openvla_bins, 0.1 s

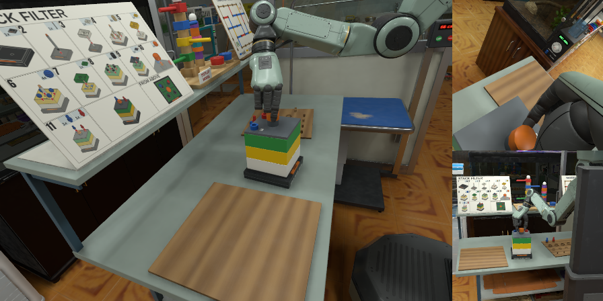R 136 -110 714, 13 80 58, -11 59 -80, 20, tips 19 27 149, 20 79 150, 8 52 88, -13 49 78. Base. Camera 494, -12 -86 -50

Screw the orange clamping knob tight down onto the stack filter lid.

128 128 128 129 133 131 9 128 129 128 128 127 128 128 128 127 128 128 127 128 128 128
